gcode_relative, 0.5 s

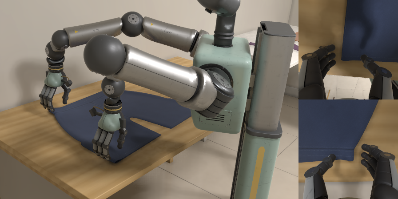R 704 -113 50, 1 0 -100, 43 90 1, 67, tips 0 -43 145, 23 42 147, 0 42 147, -23 42 147. L 382 166 40, 0 0 -100, -44 -90 0, 66, tips 0 42 145, 23 -41 147, 0 -41 147, -23 -41 147. Base. Camera 68 1277 721, 16 -91 -39, -98 -19 6

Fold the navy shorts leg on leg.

T1 G91 G1 X2.7 Y0.7 Z-22.5 A0.0 B0.0 C0.0 S62.3
T1 M100 (thumb) 0.0 3.7 -0.3
T1 M100 (index) 0.0 -2.8 0.0
T1 M100 (middle) 0.0 -2.8 0.0
T1 M100 (ring) 0.0 -2.8 0.0
T2 G91 G1 X0.1 Y1.2 Z-17.9 A0.0 B-0.2 C-0.2 S58.0
T2 M100 (thumb) 0.0 2.3 0.5
T2 M100 (index) 0.0 1.1 0.0
T2 M100 (middle) 0.0 1.1 0.0
T2 M100 (ring) 0.0 1.1 0.0
